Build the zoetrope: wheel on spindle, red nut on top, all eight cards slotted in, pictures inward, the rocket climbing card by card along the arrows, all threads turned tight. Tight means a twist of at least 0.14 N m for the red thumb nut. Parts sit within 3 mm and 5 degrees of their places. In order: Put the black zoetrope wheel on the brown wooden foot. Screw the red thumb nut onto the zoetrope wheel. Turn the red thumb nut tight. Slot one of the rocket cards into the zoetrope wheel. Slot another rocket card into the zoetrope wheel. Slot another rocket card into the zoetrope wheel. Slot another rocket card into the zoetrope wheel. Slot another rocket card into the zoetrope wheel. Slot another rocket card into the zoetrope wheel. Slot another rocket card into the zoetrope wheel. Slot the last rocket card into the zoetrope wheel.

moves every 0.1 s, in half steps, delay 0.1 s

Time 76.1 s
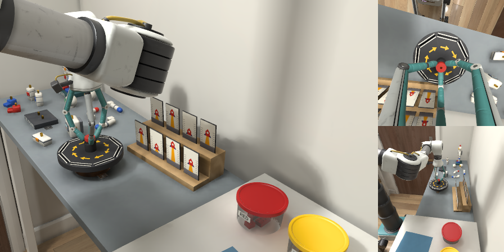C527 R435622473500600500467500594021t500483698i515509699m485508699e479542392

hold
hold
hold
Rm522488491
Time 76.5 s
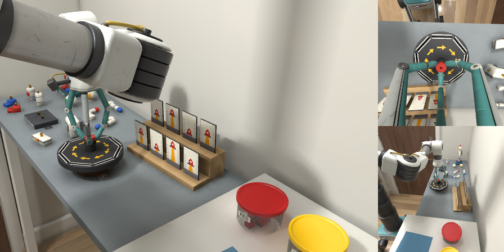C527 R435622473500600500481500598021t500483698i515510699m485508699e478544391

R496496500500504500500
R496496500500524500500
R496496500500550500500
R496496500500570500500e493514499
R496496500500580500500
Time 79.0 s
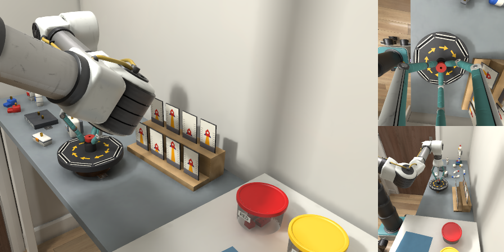C527 R435622473499600500594501533023t500483698i516509699m485510699e471557388

Rt500499500i501500500m500501500
Rm499500500
Rt500498500i501501500m498500500
Rt500498500i501502500m498500500
Rt500496500i502503500m496501500
Rt500497500
Rt500497500i502501500m497502500
Rt500498501i502500500m498501500
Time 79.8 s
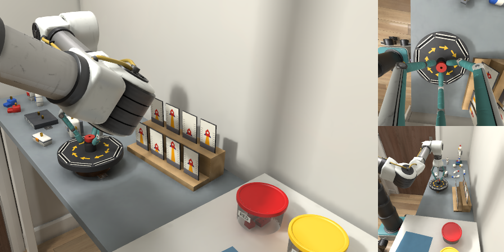C527 R435622473499600500595501532032t500478699i519512699m480511699e471557388

R498496501t500498501i502500500
R498476501
R504454500504498498500t500499500
R537440503516490492500i501500500
R579438503531482486500
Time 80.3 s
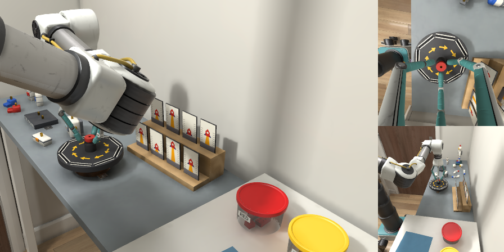C527 R435620473499600500595501532036t500475699i521513699m478512699e471556388

R620444506543476480500e593478416
R645450507547470478500t500502500i499499500m502499500
R657454510538468478500t500505500i496498500m504498500
R662456515525468477500m504498500
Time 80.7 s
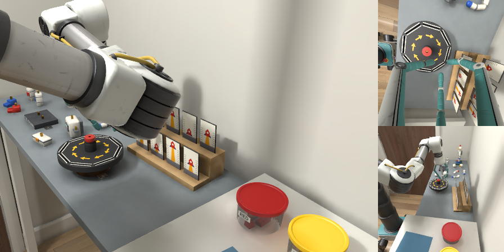C527 R451611475507598519590486541037t500475699i522512699m479512699e483553378

R661456519510468475500t500503500i496498500
R661456524497470475500t500504499i495497499m505497499e547434482
R657456524488470475500t500501500i499500500m501500500e536428505
R650458523484474475500t500504499i496498499m505497499e525428519
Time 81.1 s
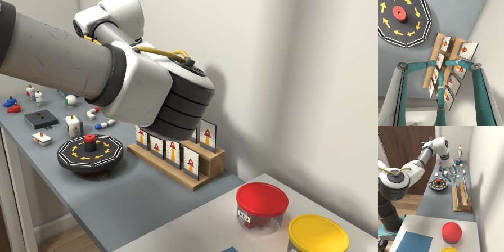C527 R477605478514594530579471554025t500481699i517510699m483510699e493546370

R624472519484478479500t500499501i501501501m498501501e514444520
R593486514488484484500
R554496508
Rt500499500
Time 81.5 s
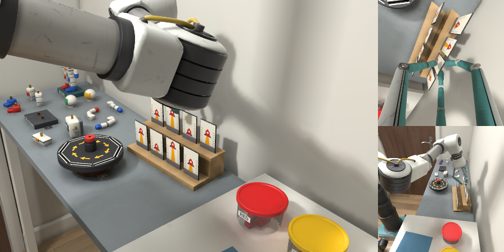C527 R498600481521594525568467566024t500482700i516509699m484509700e496537373

hold
R500496500499500498500
hold
hold
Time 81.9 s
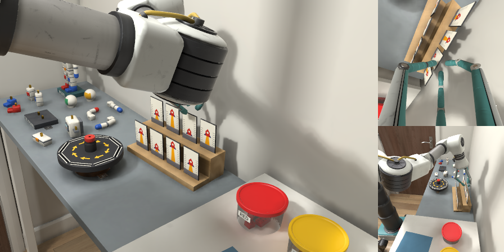C527 R502600481523594524566467568025t500481700i516510700m483510700e496536373

R500506500498500501500
R501516502t500503500i498498500m503498500
R501530502t500505500i496497500m505497500
R498536501t500505500i496497500m505497500
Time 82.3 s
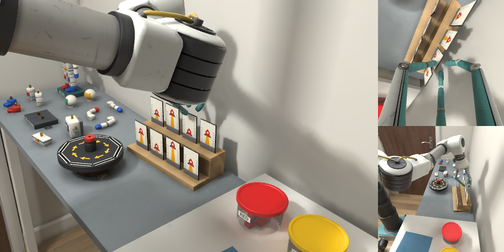C527 R502602481523595523566468568022t500482700i515509700m484509700e496536373

R497534499t500505500i496497500m505497500
R496528497t500505500i496498500m505497500
Rt500505500i495498500m505497500
R496508497t500505500i495498500m505497500
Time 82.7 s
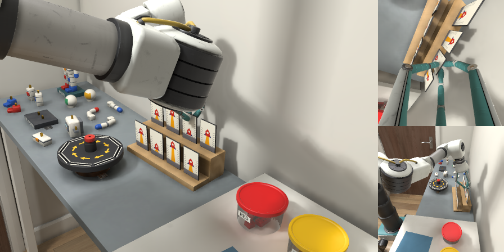C527 R502607481523595523566468568009t500489700i510506700m491505700e495538373

Rt500501500i496497500m505497500
Ri495497500m505496500
Ri495496500m504497499
R496498500t500508497i492495496m508494495
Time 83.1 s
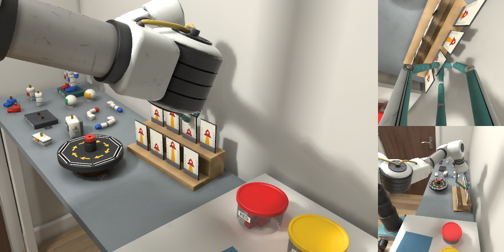C527 R502607481523595523566468568003t500490700i506504700m495504701e495539373

R496492500t500514495i486491492m516490491
R496486500t500519493i480488489m522487489
R496470500
R497458499
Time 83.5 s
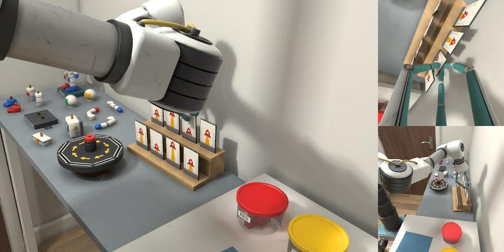C527 R502606481523595523566468568000t500493699i504503699m496503700e495539373

R497446499m520487489
R495440498e511470504
R495444498
R495454498
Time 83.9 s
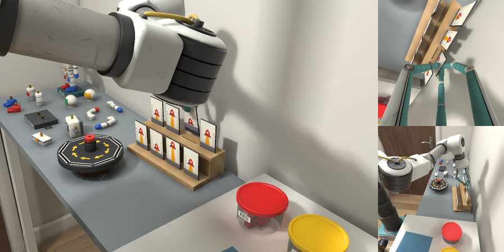C527 R502599481523595523566468568000t500493699i504503699m496503699e496536373

R496470500
hold
R497492499
hold
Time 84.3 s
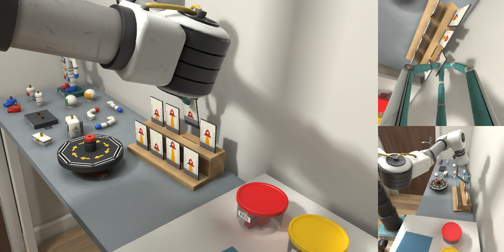C527 R502595481523595523566468568000t500493699i504503699m496503699e497533373

hold
hold
R497476499
R496452500
R490416498501504502500
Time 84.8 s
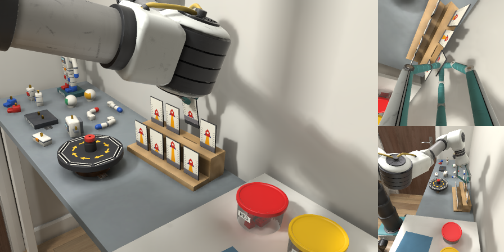C527 R502594481523595523566468568000t500493699i504503699m496503699e497533373

R478396495503510505500
R440404486510528513500e508476498
R401428478516548521500e502502495
R367458470517566527500e492528497
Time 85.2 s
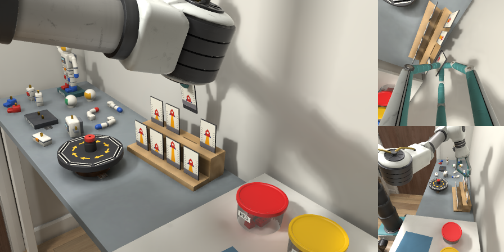C527 R499581480521595524570468564000t500493699i504503699m496503699e498528374

R350480467514576531500e477544513
R342490470502582528500e465524543
R344496474487582524500e460484570
R357502479475576516500e458448584
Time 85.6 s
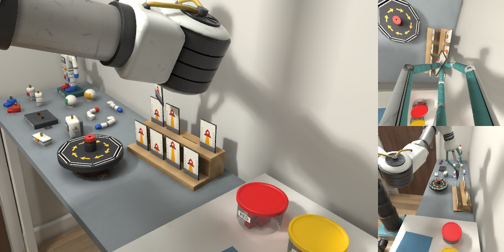C527 R478577476516596525592476532000t500493699i504503699m496503699e496533376

R380512484468566513500e458434584
R413528488470550507500e466438564
R443542491478534506500e478456541
R468554493488520503500e489484519
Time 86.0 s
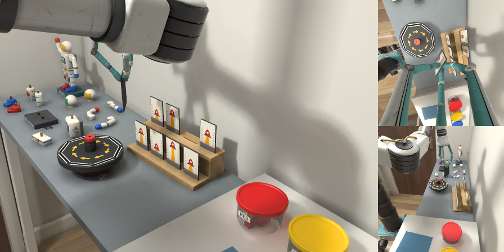C527 R458578472514599505599486499000t500493699i504503699m496503699e489525388

R484560494
R492562497
R496564500
R497564499
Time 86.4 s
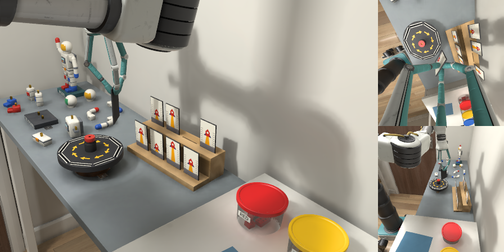C527 R454587471513599499599487491000t500493699i504503699m496503699e488524390

R497566499500500500500
R497564499
R497564499
R496562500
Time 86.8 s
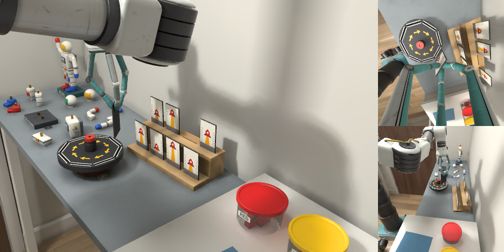C527 R454598470513599499599487491000t500493699i504503699m496503699e487529390

R496558500e492524497
R496540500
hold
hold
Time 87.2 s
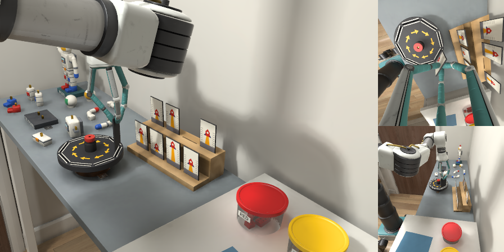C527 R454607471513599499599487490000t500493699i504503699m496503699e485533389

R497502499
hold
hold
hold
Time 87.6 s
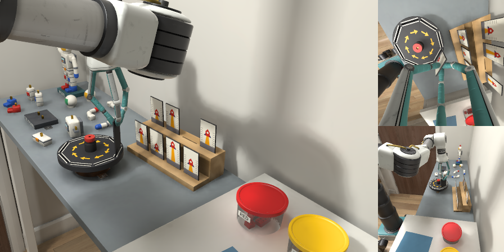C527 R454608471513599499599487490000t500493699i504503699m496503699e485534389

R497502499
R497506499500502500500
R497510499
R497510499
R496512500
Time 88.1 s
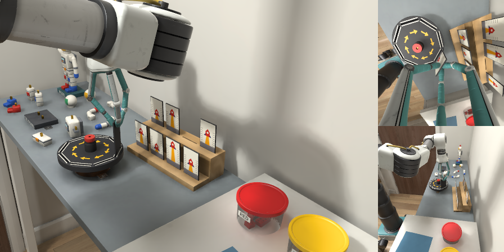C527 R454609470513599499599487490000t500493699i504503699m496503699e485534389

R496512502
R496512502
R498510501
R497510499
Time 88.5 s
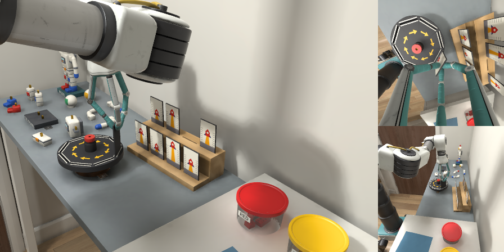C527 R454611470513599499599487490000t500493699i504503699m496503699e485535389

R497510499
hold
hold
hold
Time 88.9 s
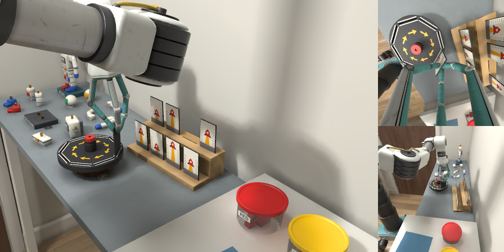C527 R454613470513599499599487490000t500493699i504503699m496503699e485536389

hold
hold
hold
R497500499
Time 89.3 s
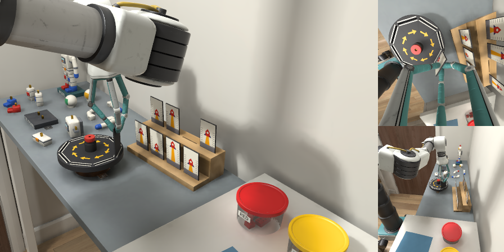C527 R454613470513599499599487490000t500493699i504503699m496503699e485536389

hold
hold
R498500510500484500500
R498498519500470500500
R497498530500452500500
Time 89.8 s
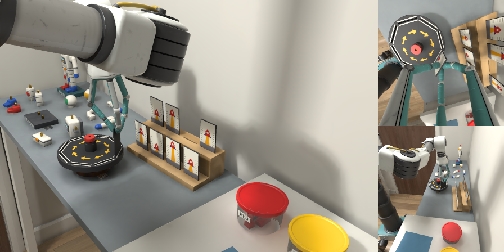C527 R454613471513599499599487491000t500493699i504503699m496503699e485536389

R496498537500442500500
R491498542500434500500e491478522
R488498545500430500500e489476523
R481498544500428500500
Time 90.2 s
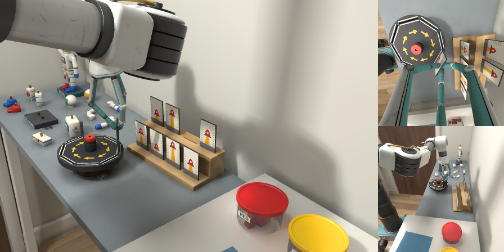C527 R454613476512599502598488518000t500493699i504503699m496503699e483534391

R479500541500430500500t500512496i486491493m515490493
R477500535500436500500t500504499i495497498m505497498
R479500530500444500500t500499500i501500500m499500500
R485500520500462500500t500499500i501501500m499501500
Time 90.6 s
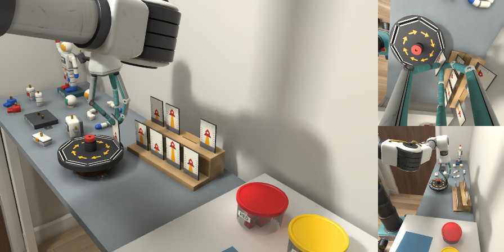C527 R451613483511599506584488552000t500492699i505504699m496504700e481531395

R490496511t500498500i502501500m499500500
R495480504t500498500i502501500m498501500
R500460500504496498500t500495500i505503500m494503500
R524444495512496497500t500490500i510505500m489505500
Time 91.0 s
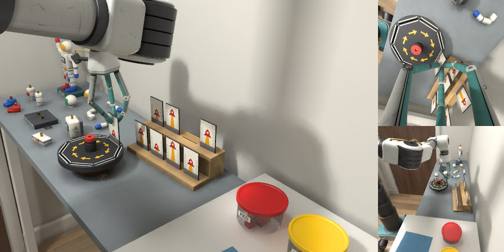C527 R450613485509599508575488566005t500489699i507505700m494505700e480530396

R555442490522494494500t500492500e561474447
R592458483526492490500t500496500e575480425
R617476480526492485500i502500500e575486416
R624494482517492481500
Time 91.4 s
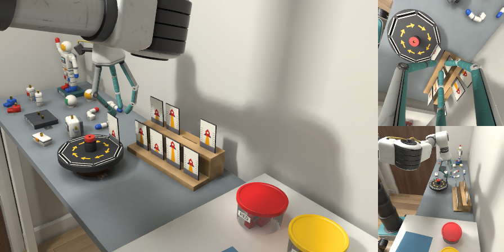C527 R456605485512598516572480566026t500480699i516510700m484510700e487527390

R617506485508494479500
R586528490500494482500
R555548494
R525560497
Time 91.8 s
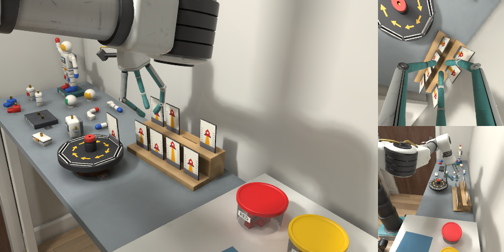C527 R476605483520595524567469567026t500481699i517510700m483510700e495526381

R511558499
R502542499
hold
hold
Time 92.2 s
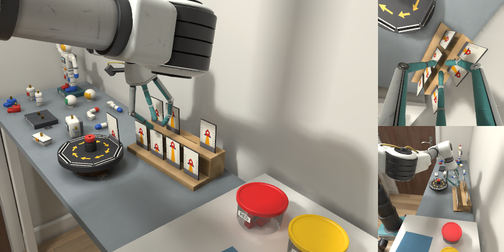C527 R479614482522595523566468568026t500481699i517510700m483510700e494531380

hold
hold
hold
R496506502e498498505
R497514504t500503500i497499500m503498500
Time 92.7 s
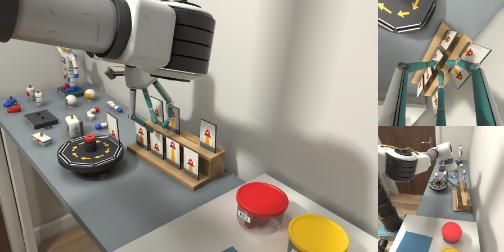C527 R479615482522595523566468568026t500481699i517510700m483510700e493531380

R497526504t500505500i495497500m505497500
R498534501t500505500m505497500
R497534499t500505500i495497500m505497500
R496528497t500505500i495497500m505497500
